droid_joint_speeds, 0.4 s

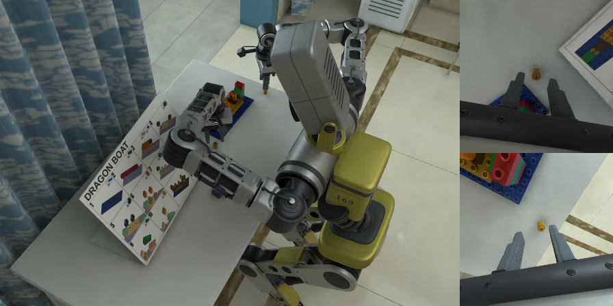R joints 88 77 -86 114 -90 92 -2, 376 -351 68, 0 0 -100, 62 -78 0, 40. L joints 104 3 -109 87 106 -73 26, 408 -51 46, 0 0 -100, 80 60 0, 37. Torso joints 235. Base. Camera -128 811 1274, 30 -54 -79, -88 -48 0

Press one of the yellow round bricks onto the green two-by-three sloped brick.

[-0.10, 0.07, -0.05, -0.02, -0.07, -0.13, 0.00, 0.64, 0.00, 0.00, 0.00, 0.00, 0.00, 0.00, 0.00, 0.66, 0.000, 0.000, 0.000, 0.000]
